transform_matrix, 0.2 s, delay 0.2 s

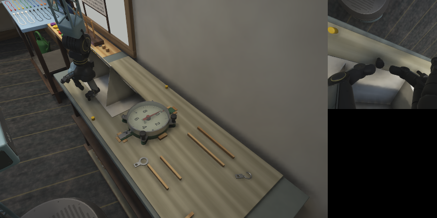R 486 291 67, -5 15 -99, -31 94 16, 33, tips 0 -29 158, 30 124 157, 0 27 160, -30 122 159. Camera 268 -574 722, 46 56 -69, 78 -63 1
matrix: -0.948 -0.314 -0.045 0.486 -0.317 0.936 0.153 0.291 -0.006 0.159 -0.987 0.067; gripper: 0.033; thumb: 0.000 -0.029 0.158; index: 0.030 0.124 0.157; middle: 0.000 0.027 0.160; ring: -0.030 0.122 0.159

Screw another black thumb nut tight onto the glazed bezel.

matrix: -0.923 -0.381 -0.055 0.487 -0.385 0.911 0.149 0.289 -0.006 0.159 -0.987 0.052; gripper: 0.032; index: 0.030 0.125 0.156; ring: -0.030 0.126 0.156
